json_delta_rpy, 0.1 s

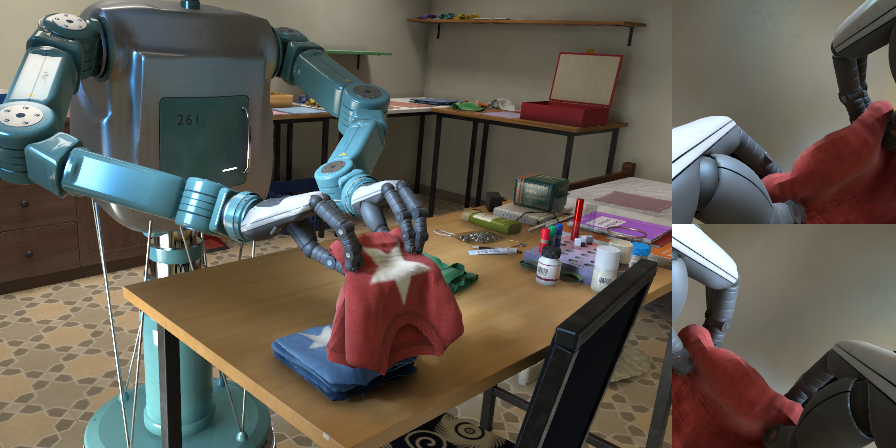R 739 -151 181, 75 27 -61, 60 12 79, 1, tips 13 40 123, 17 57 125, 4 55 124. L 742 -53 181, 76 -23 -61, -61 8 -79, 2, tips 14 -39 123, 16 -58 125, 3 -56 124. Base. Camera 1267 -648 440, -71 64 -28, 66 75 4

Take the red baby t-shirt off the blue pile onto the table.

{"right": {"position": {"x": 1.7, "y": -0.1, "z": -4.2}, "grip": 0.00}, "left": {"position": {"x": 1.7, "y": -0.2, "z": -4.1}, "grip": 0.00}}
